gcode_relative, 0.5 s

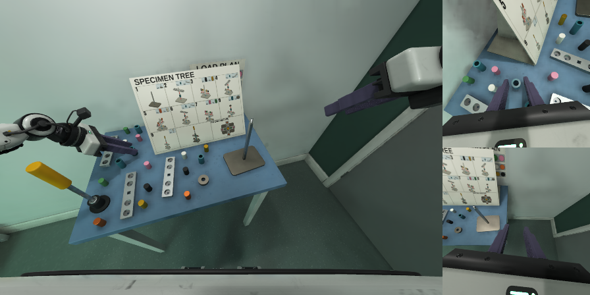R 439 -281 1101, 57 8 -82, 14 -99 0, 41. L 538 373 839, 41 -40 -82, -70 -71 0, 41. Base. Head 0 50. Camera 147 0 1307, 64 0 -76, 0 -100 0

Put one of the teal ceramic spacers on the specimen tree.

T2 G91 G1 X0.3 Y-0.3 Z-8.1
